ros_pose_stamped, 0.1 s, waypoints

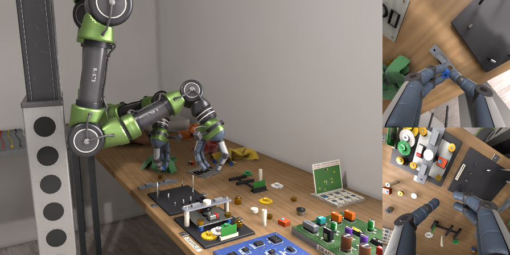R 365 -268 946, 0 0 -100, -65 76 0, 25, tips 0 -22 145, 12 21 146, -12 21 146. L 270 -6 878, 6 8 -99, -59 -80 -11, 6, tips 0 13 145, 12 -9 147, -12 -9 147. Base. Camera -59 -1327 1330, 31 92 -22, 95 -32 -2
right_pose: {position: {x: 0.3651, y: -0.2684, z: 0.9463}, orientation: {x: -0.344, y: 0.939, z: 0.001, w: 0.002}}
right_gripper: {position: 0.0254}
right_thumb: {thumb_x: 0.0000, thumb_y: -0.0219, thumb_z: 0.1453}
right_index: {index_x: 0.0115, index_y: 0.0206, index_z: 0.1463}
right_middle: {middle_x: -0.0115, middle_y: 0.0206, middle_z: 0.1463}
left_pose: {position: {x: 0.2702, y: -0.0062, z: 0.8777}, orientation: {x: -0.949, y: 0.312, z: -0.017, w: 0.050}}
left_gripper: {position: 0.0056}
left_thumb: {thumb_x: 0.0000, thumb_y: 0.0135, thumb_z: 0.1450}
left_index: {index_x: 0.0115, index_y: -0.0091, index_z: 0.1468}
left_middle: {middle_x: -0.0115, middle_y: -0.0094, middle_z: 0.1469}
base: {forward: 0.0000, left: 0.0000, turn_left: 0.000}

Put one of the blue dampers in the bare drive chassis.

right_pose: {position: {x: 0.3651, y: -0.2682, z: 0.9462}, orientation: {x: -0.345, y: 0.939, z: -0.004, w: 0.004}}
right_gripper: {position: 0.0259}
right_thumb: {thumb_x: 0.0000, thumb_y: -0.0222, thumb_z: 0.1453}
right_index: {index_x: 0.0115, index_y: 0.0209, index_z: 0.1461}
right_middle: {middle_x: -0.0115, middle_y: 0.0209, middle_z: 0.1461}
left_pose: {position: {x: 0.2944, y: -0.0525, z: 0.8764}, orientation: {x: -0.943, y: 0.329, z: -0.020, w: 0.047}}
left_gripper: {position: 0.0000}
left_thumb: {thumb_x: 0.0000, thumb_y: 0.0088, thumb_z: 0.1437}
left_index: {index_x: 0.0115, index_y: -0.0058, index_z: 0.1457}
left_middle: {middle_x: -0.0115, middle_y: -0.0070, middle_z: 0.1453}
